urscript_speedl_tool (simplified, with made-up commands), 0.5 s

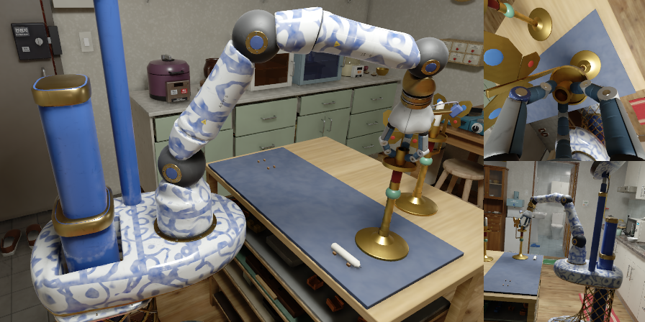R 393 338 782, 15 93 34, -52 36 -77, 25, tips 0 -22 148, 16 9 144, -19 8 147. Base. Camera 1410, 1 43 90, 100 -2 0

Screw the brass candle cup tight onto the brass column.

speedl(in_tool([0.002, 0.000, -0.001, 0.01, 0.00, 1.58]), a=5)
rq_move(237)
set_thumb([0.000, 0.003, -0.003])
set_index([0.001, 0.000, 0.003])
set_middle([0.002, 0.000, -0.001])
set_base([0.000, 0.000, 0.000])
